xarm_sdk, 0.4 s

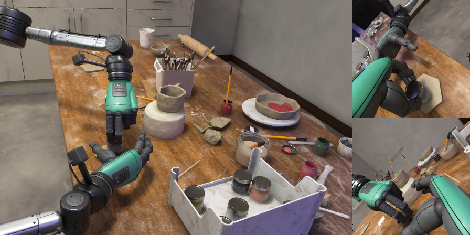R 521 -104 92, 9 99 -6, 99 -9 8, 96, tips 15 -12 123, 22 105 124, 4 106 125, -12 107 122, -28 103 103. L 527 -33 65, 1 0 -100, 22 98 0, 35, tips 15 -21 124, 24 -71 125, 5 -71 125, -9 -41 57, -21 -41 52. Camera 378 -706 506, 37 79 -49, 92 -38 9
right.set_servo_cartesian([520.9, -104.1, 92.2, 125.2, -84.2, 139.8])
right.set_gripper_position(850)
right.move_thumb(14.7, -12.4, 122.8)
right.move_index(21.6, 105.5, 124.3)
right.move_middle(4.4, 105.8, 125.2)
right.move_ring(-12.4, 106.6, 121.7)
right.move_little(-27.7, 103.0, 103.0)
left.set_servo_cartesian([526.7, -33.4, 64.6, -179.9, 0.5, 167.2])
left.set_gripper_position(307)
left.move_thumb(15.2, -21.1, 124.3)
left.move_index(23.9, -70.8, 125.2)
left.move_middle(5.5, -70.8, 125.3)
left.move_ring(-9.5, -40.7, 57.3)
left.move_little(-21.4, -40.7, 52.0)

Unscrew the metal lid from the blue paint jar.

right.set_servo_cartesian([520.8, -104.2, 92.3, 125.3, -84.2, 139.6])
right.move_thumb(14.8, -12.4, 122.8)
right.move_index(21.5, 105.6, 124.2)
right.move_middle(4.1, 105.5, 125.5)
right.move_ring(-13.0, 106.5, 122.0)
right.move_little(-27.5, 103.5, 102.1)
left.set_servo_cartesian([526.6, -34.4, 111.6, -179.9, 0.5, 167.2])
left.set_gripper_position(177)
left.move_thumb(17.2, -47.9, 117.2)
left.move_index(22.1, -56.9, 122.2)
left.move_middle(5.3, -58.2, 121.4)
left.move_ring(-10.1, -43.3, 55.7)
left.move_little(-21.1, -40.7, 51.8)
